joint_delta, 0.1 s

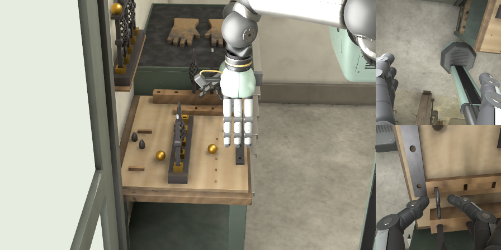R joints 73 72 -108 113 -56 -19 127, 395 -378 940, 7 1 -100, 100 -2 7, 28, tips 0 -24 145, 23 102 129, 0 22 146, -23 102 129. L joints 154 58 -142 127 -78 27 -123, 409 337 1269, 0 0 -100, 0 -100 0, 126, tips 0 76 145, 23 -74 147, 0 -74 147, -23 -74 147. Torso joints 924. Base. Camera 479 1578 2025, 3 -85 -52, -100 -3 -1

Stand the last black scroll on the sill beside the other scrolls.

R489495498491514496493493t500504500i500499501m500497500r500500501
